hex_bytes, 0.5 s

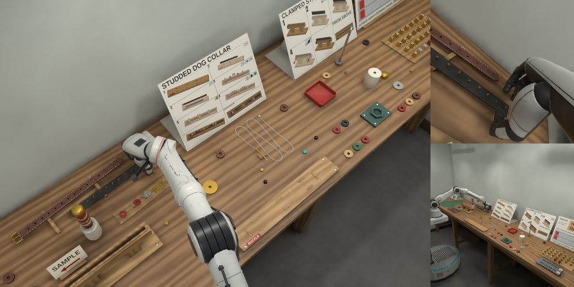R -293 1345 757, -6 100 6, -72 -9 69, 24, tips 24 35 154, 24 98 156, 9 62 105, -14 57 93, -30 56 84. Base. Camera 1361, 0 85 53, 100 0 0

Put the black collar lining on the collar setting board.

96D8305DA80E819806D34800800800800800800800800800800800800800800800800800800
